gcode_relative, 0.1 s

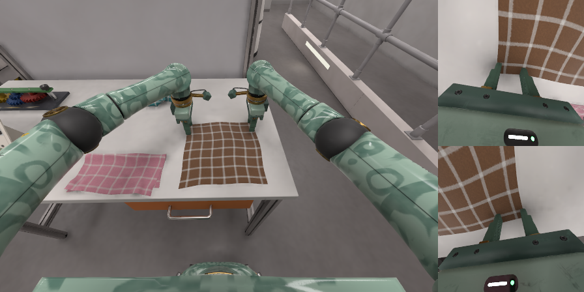R 631 -131 864, 0 -2 -100, 100 1 0, 40. L 614 122 864, 0 -2 -100, -100 -1 0, 40. Base. Head 0 52. Camera 157 0 1326, 62 0 -79, 0 -100 0

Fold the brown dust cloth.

T1 G91 G1 X-0.6 Y0.7 Z-0.1 A0.1 B0.3 C0.1 S37.0
T2 G91 G1 X-1.0 Y-0.2 Z-0.1 A0.5 B0.0 C0.0 S37.1
